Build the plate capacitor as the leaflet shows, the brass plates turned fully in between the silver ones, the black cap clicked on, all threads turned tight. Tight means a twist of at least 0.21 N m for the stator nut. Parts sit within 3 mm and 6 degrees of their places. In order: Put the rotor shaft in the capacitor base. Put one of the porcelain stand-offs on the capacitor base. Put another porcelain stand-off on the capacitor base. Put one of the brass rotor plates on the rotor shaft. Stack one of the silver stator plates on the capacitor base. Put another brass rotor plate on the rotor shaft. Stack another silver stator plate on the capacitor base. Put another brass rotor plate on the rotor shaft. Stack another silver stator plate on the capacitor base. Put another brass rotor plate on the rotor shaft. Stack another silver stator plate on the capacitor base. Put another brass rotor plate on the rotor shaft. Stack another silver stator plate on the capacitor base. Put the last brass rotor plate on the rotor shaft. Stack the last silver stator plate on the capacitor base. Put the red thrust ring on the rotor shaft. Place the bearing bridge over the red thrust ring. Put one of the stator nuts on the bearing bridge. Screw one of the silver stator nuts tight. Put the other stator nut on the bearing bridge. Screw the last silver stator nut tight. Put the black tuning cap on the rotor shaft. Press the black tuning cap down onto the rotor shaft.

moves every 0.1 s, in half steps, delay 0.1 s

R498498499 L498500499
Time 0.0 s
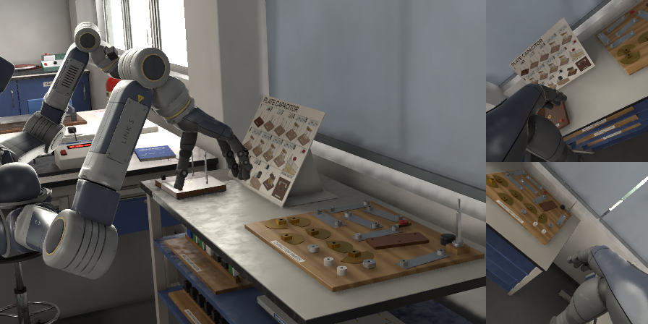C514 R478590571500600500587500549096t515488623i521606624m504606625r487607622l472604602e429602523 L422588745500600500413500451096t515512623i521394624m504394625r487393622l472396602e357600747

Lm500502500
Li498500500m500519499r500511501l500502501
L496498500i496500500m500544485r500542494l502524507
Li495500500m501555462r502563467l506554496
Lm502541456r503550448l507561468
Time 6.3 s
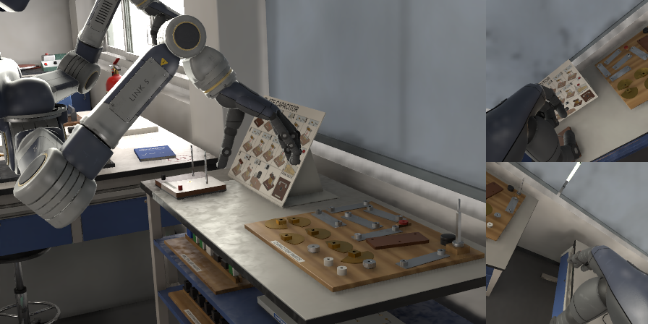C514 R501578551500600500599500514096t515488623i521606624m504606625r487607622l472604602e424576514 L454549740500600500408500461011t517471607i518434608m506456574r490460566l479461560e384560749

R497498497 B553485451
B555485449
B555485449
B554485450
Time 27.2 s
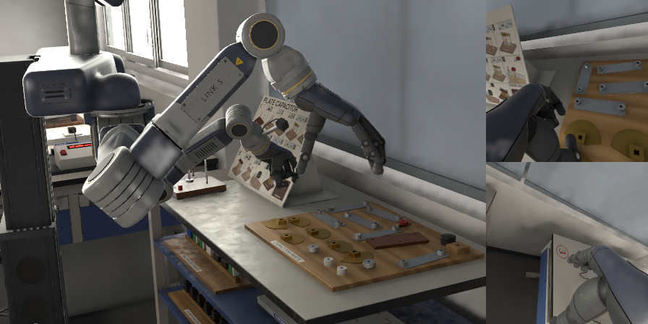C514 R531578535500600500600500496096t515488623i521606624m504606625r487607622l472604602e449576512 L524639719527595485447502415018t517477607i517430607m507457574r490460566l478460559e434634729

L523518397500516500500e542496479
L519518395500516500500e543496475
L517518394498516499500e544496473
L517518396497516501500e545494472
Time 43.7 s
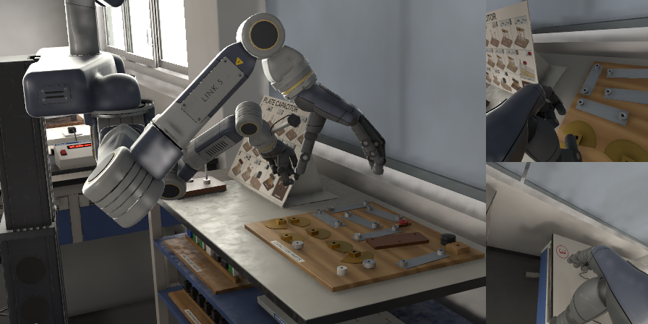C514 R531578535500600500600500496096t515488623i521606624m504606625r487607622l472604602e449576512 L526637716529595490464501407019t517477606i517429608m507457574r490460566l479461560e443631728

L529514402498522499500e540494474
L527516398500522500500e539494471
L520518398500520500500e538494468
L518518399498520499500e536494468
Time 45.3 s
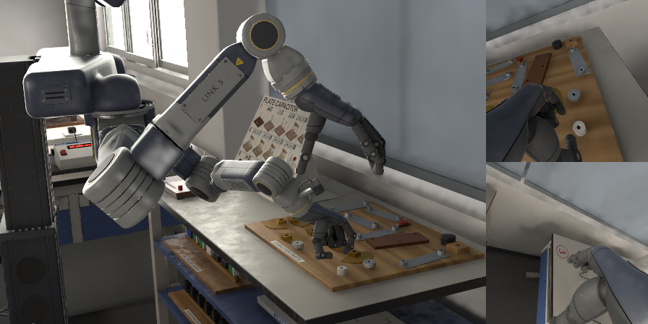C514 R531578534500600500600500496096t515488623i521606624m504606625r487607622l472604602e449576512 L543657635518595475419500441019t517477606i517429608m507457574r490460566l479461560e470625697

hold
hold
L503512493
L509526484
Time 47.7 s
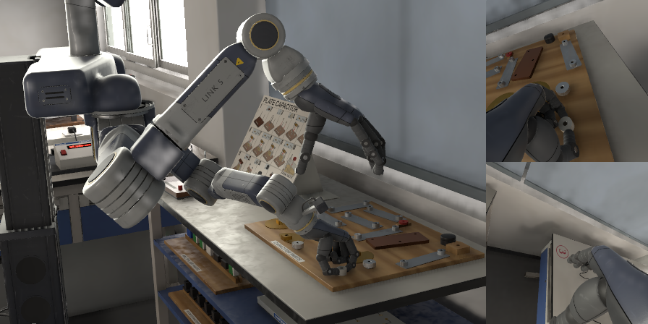C514 R531578535500600500600500496096t515488623i521606624m504606625r487607622l472604602e449576512 L544665632518595475419500441007t517470606i518438608m507457571r490460562l479461556e469626694

Li501509496m500500497r500500497l500500498
L497494501m500500497r500500497l500500498
L497470501
L497442507m500500497r500499498l500499498e517480507
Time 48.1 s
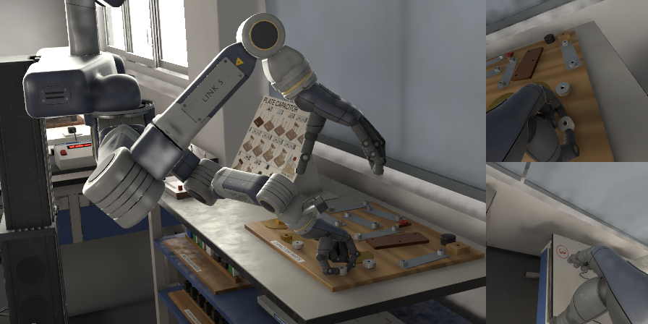C514 R531578535500600500600500496096t515488623i521606624m504606625r487607622l472604602e449576512 L544664632518595475419500441007t518469607i518438608m507457567r490460559l479460553e469626694

L490430537500498500500
L484436567500496500500
L479454589499492502500t500494497m500499498r499499499l500499499
L478468602499488502500e471512557
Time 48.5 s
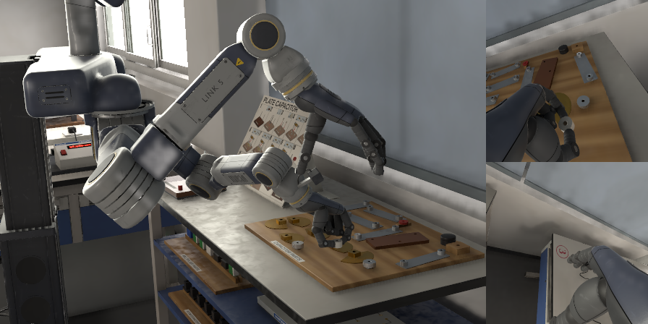C514 R531578534500600500600500496096t515488623i521606624m504606625r487607622l472604602e449576512 L542650642519595476420501440007t518469607i518438608m507457564r491459557l479459552e469624700

L476478605500488500500e464514558
L474482604500488500500m500499500r500498499e459516554
L474482604500488500500e454516550
L474482604500490500500e452516545
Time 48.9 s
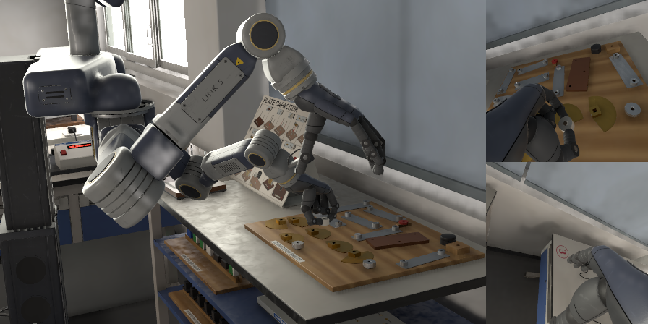C514 R531578535500600500600500496096t515488623i521606624m504606625r487607622l472604602e449576512 L538645665521595477426500432008t518469607i518438608m507455563r490458556l478459551e461628713

L473484604502490501500e451514542
L471484603502490501500e451512538
L471484603500490500500e450510535
L470482605500490500500e450508531
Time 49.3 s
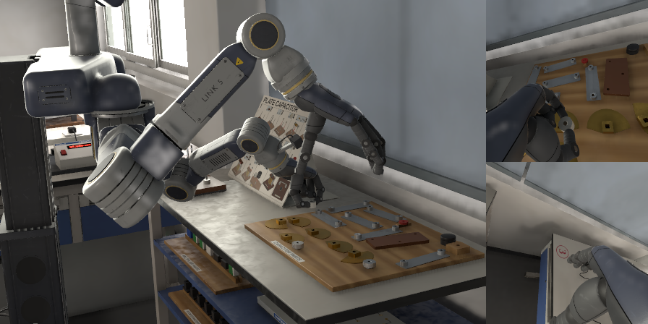C514 R531578535500600500600500496096t515488623i521606624m504606625r487607622l472604602e449576512 L532642688523595479431500427008t518469607i518438608m507455563r490457556l478459551e450631722

L468482604500490500500e451506527
L469484602500490500500e453506523
L466486603500488500500e454504521
L464484602500490500500
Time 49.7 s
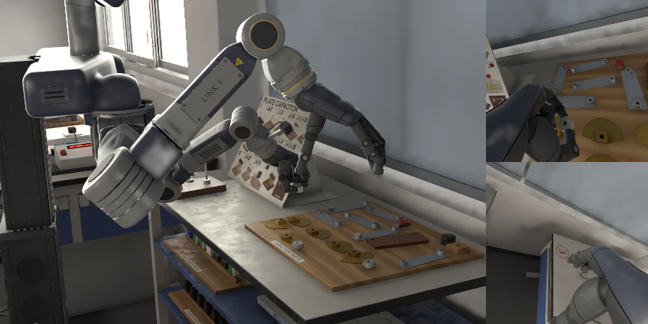C514 R531578535500600500600500496096t515488623i521606624m504606625r487607622l472604602e449576512 L526638710525595481437500422008t518469607i518438608m507455563r490457556l478459551e439633728

L464484602502490501500
L463486602502490501500
L461486601500490500500e462496518
L459486600500488500500e463492519
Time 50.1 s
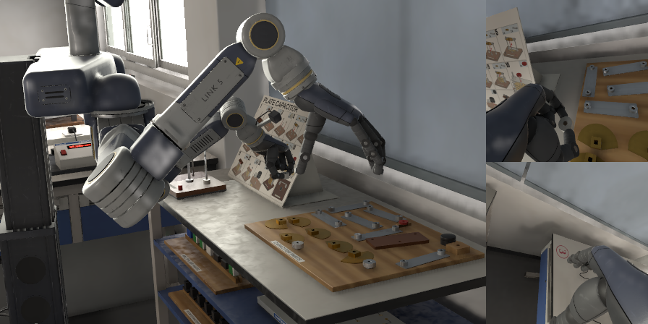C514 R531578535500600500600500496096t515488623i521606624m504606625r487607622l472604602e449576512 L519635733526595483443500418008t518469607i518438608m507455563r490457556l478459551e429634732

L459486600500488500500e467492516
L457488599500490500500e468492514
L453488598500490500500e469492515
L452488597500488500500e472490514
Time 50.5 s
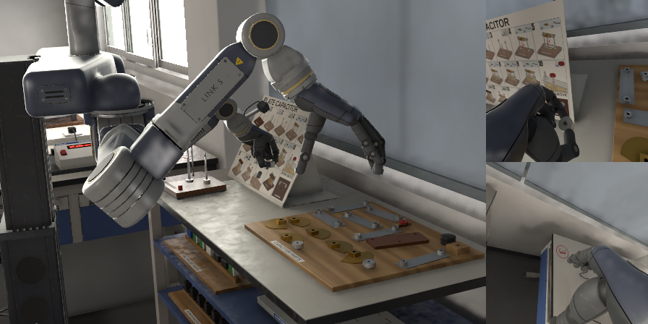C514 R531578535500600500600500496096t515488623i521606624m504606625r487607622l472604602e449576512 L510633755527595485450500413008t518469607i518438608m507455563r490457556l478459551e421632735

L450488596500488500500e472490514
L448488595502490501500e474488515
L447490593502490501500e475488513
L445492592501490498500e475486513
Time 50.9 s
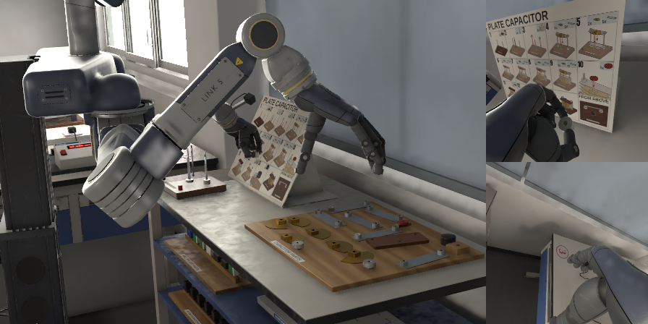C514 R531578535500600500600500496096t515488623i521606624m504606625r487607622l472604602e450576512 L500630776528595487457500410008t518469607i518438608m507455563r490457556l478459551e415630739

L440492589501490498500e475486513
L438492589500488500500e477486514
L437494586500488500500e478484515
L435494585500490500500e478482515
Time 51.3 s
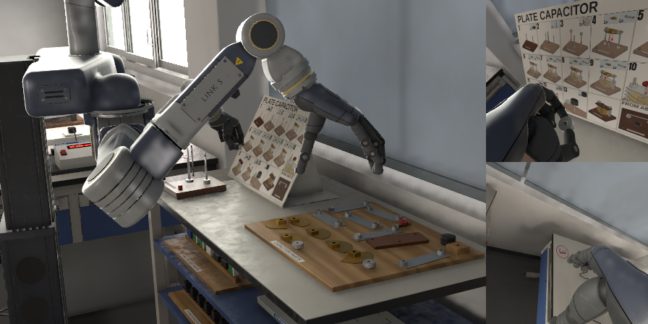C514 R531578535500600500600500496096t515488623i521606624m504606625r487607622l472604602e450576512 L487629796529595489465500406008t518469607i518438608m507455563r490457556l478459551e409627742

L430494585500490500500e478480515
L433494584503490499500e482478516
L433496584503490499500e484476517
L433496584500488500500e487472520
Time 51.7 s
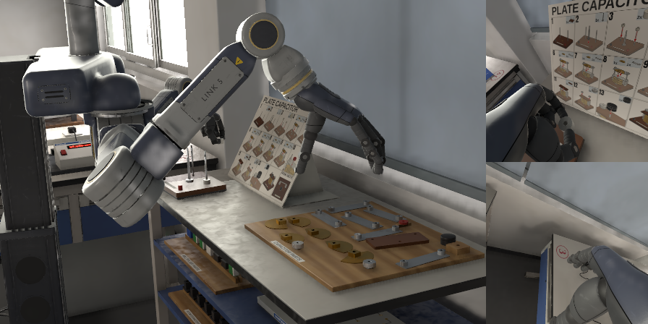C514 R531578535500600500600500496096t515488623i521606624m504606625r487607622l472604602e450576512 L473628815530595492472500404008t518469607i518438608m507455563r490457556l478459551e405622745

L433494584500488500500e490466524
L434496583502490501500e492464525
L434502583502488501500
L435510579502488501500
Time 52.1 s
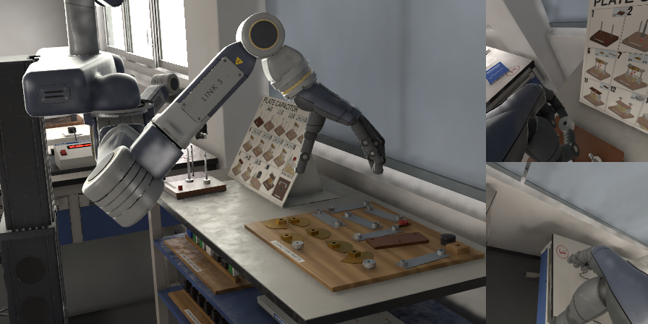C514 R531578535500600500600500496096t515488623i521606624m504606625r487607622l472604602e450576512 L459627834530595494480500402008t518469607i518438608m507455563r490457556l478459551e402615750

L453526558503492499500
L472538534
L487528514
hold
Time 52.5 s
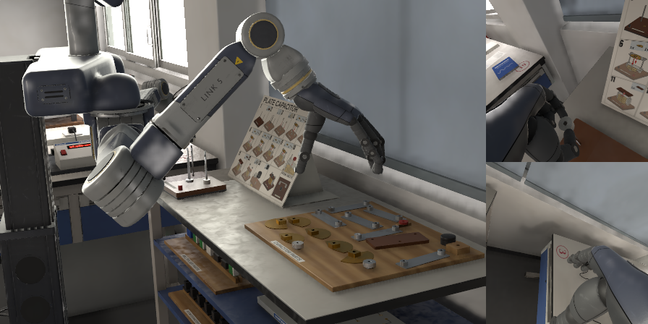C514 R531578535500600500600500496096t515488623i521606624m504606625r487607622l472604602e450576512 L450633845531595495484500401008t518469607i518438608m507455563r490457556l478459551e403611753

hold
hold
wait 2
L499500497
hold
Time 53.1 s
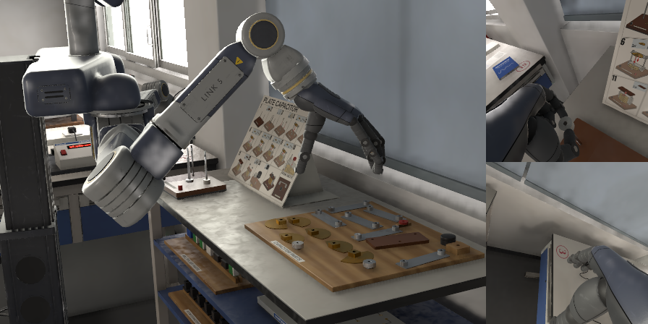C514 R531578535500600500600500496096t515488623i521606624m504606625r487607622l472604602e450576512 L450634846531595496485501401008t518469607i518438608m507455563r490457556l478459551e403611753

L497498497498500499500
hold
L499498497500500500500
hold
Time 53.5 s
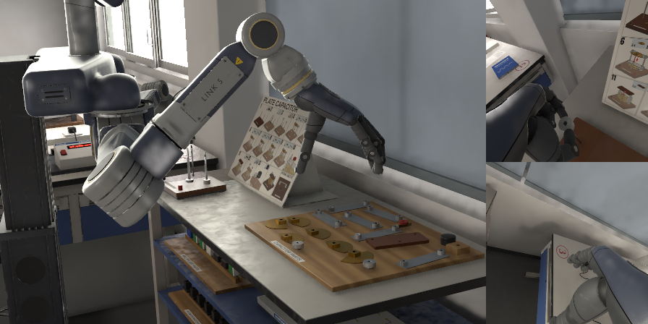C514 R531578535500600500600500496096t515488623i521606624m504606625r487607622l472604602e450576512 L450634845531595495485500401008t518469607i518438608m507455563r490457556l478459551e403611753

L498498499
L496500500502500501500
hold
L496500500502500501500
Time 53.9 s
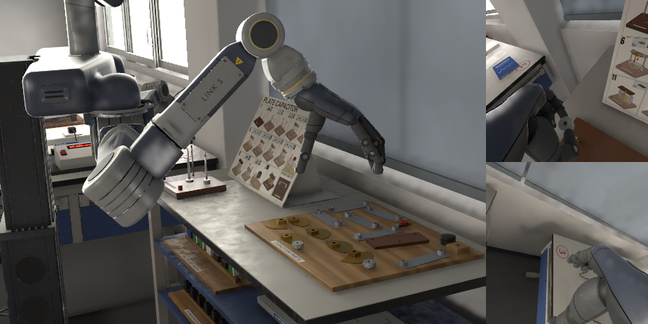C514 R531578535500600500600500496096t515488623i521606624m504606625r487607622l472604602e450576512 L450634845530595496485501401008t518469607i518438608m507455563r490457556l478459551e403611753

L498502499
L498508499
L498516499
L498520499
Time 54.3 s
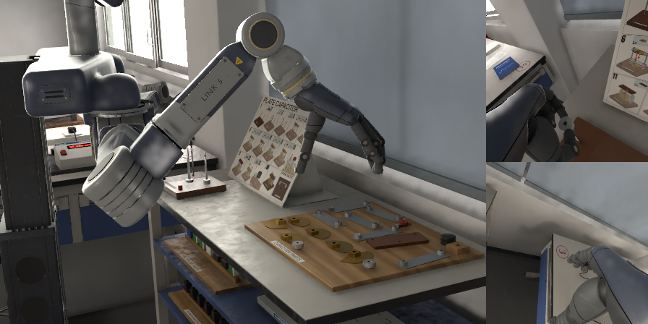C514 R531578535500600500600500496096t515488623i521606624m504606625r487607622l472604602e450576512 L449635846530595497485502401008t518469607i518438608m507455563r490457556l478459551e403612752

L499526497
L499536497
L499544497
L499550497
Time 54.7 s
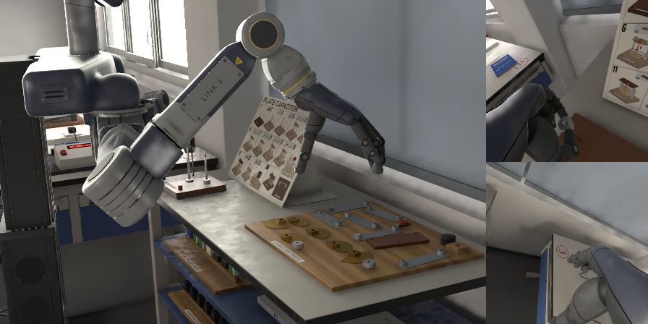C514 R531578535500600500600500496096t515488623i521606624m504606625r487607622l472604602e450576512 L449643845530595497485501401008t518469607i518438608m507455563r490457556l478459551e403614751

L499548497
L499548497e500512491
L499548497
L499546497
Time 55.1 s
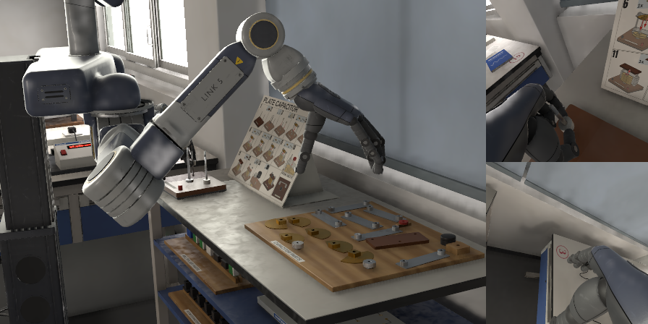C514 R531578535500600500600500496096t515488623i521606624m504606625r487607622l472604602e450576512 L449653846530595497485501401008t518469607i518438608m507455563r490457556l478459551e404617749

L499538497
L499528497
L499516497
hold
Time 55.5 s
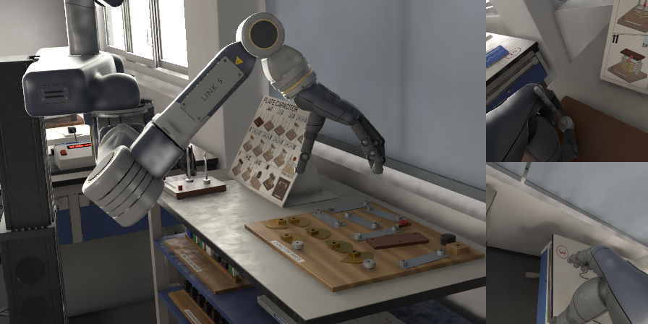C514 R531578535500600500600500496096t515488623i521606624m504606625r487607622l472604602e450576512 L449661846530595497485501401008t518469607i518438608m507455563r490457556l478459551e405619748

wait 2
Lt500497499i501505498
Lt501500500i500501500
Lt500502500i500499500
Lt500504501i500497500
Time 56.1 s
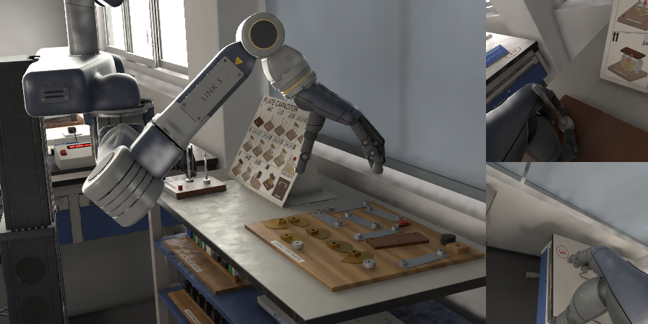C514 R531578535500600500600500496096t515488623i521606624m504606625r487607622l472604602e450576512 L449661846530595497485501401008t518469607i518438609m507455563r490457556l478459551e405619747

Lt500504500i500496500
Lt499507501i499492499m500501503r500501502l500501501
Lt499504499i499494499m500501507r500503503l501503503
Lm500502507r500502506l500502505
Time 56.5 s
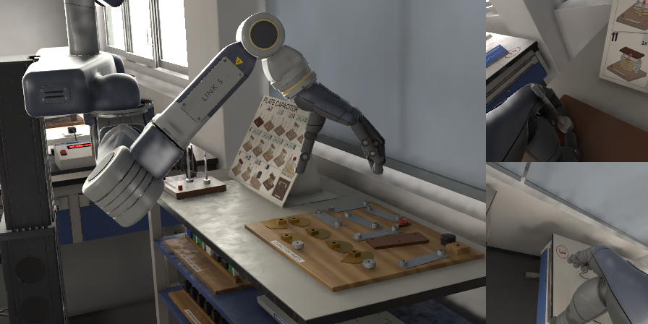C514 R531578535500600500600500496096t515488623i521606624m504606625r487607622l472604602e450576512 L450662845530595497485501401016t518474607i517433609m507455564r490457556l478459551e405620747

Lm500500506r500501504
Lm500500505l500500502
Lr500500502l500499503
L498496499
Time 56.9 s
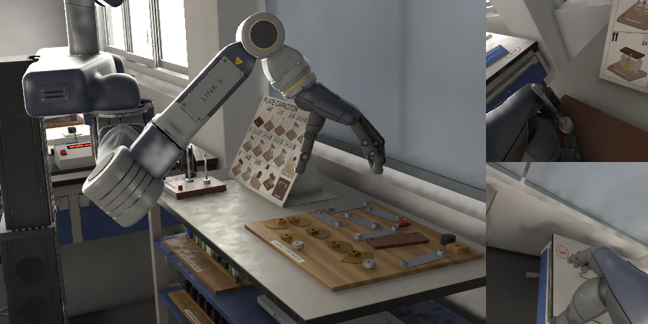C514 R531578535500600500600500496096t515488623i521606624m504606625r487607622l472604602e450576512 L450661845530595497485501401019t517477606i517429608m507456572r490460562l478461556e405620747

L498480499r500500502l501500502
L498454499r500500502l501500501
L498426499i500501500r500500502l501500501
L498402499r500500502l500500501
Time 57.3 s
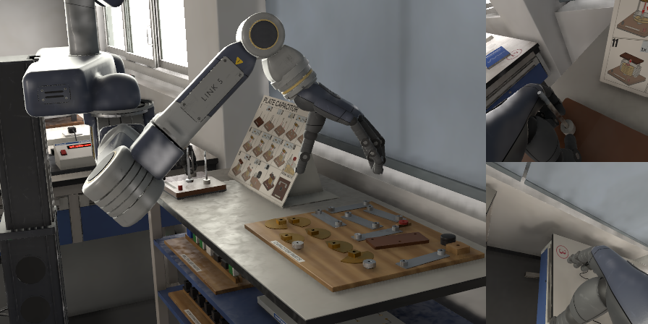C514 R531578535500600500600500496096t515488623i521606624m504606625r487607622l472604602e450576512 L449657845530595497485502401019t517477606i517429608m507456574r490460564l479461558e405619748

L499392497e486464522
L504392491
L516414468500504500500
L535448434500512500500
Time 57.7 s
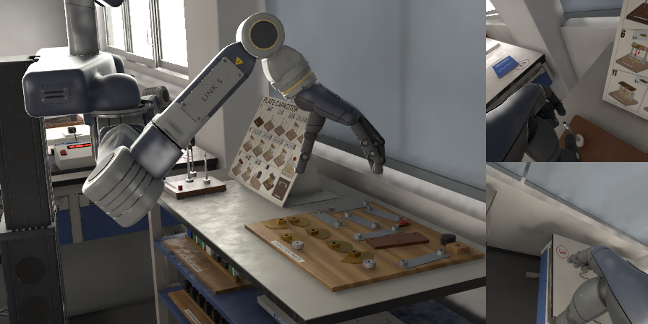C514 R531578535500600500600500496096t515488623i521606624m504606625r487607622l472604602e450576512 L450635845530595497485502401019t517477606i517430608m507456574r490460566l478461559e402612752

L548480414498516499500
L551496407498518499500e495538472
L552504405498518499500e496536470
L553506403498518499500e502536470
